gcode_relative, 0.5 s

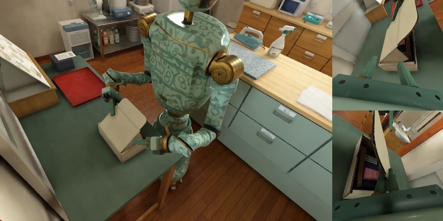R 422 -54 121, 47 81 -34, 60 -1 80, 6. L 427 156 134, 35 -79 -50, -79 3 -61, 52. Base. Camera 712 505 785, -54 -45 -71, -73 68 12

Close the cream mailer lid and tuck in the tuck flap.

T1 G91 G1 X-1.7 Y0.3 Z-1.5 A-0.1 B-1.6 C0.1 S0.1
T2 G91 G1 X0.3 Y-51.5 Z50.2 A30.9 B30.3 C16.6 S92.4
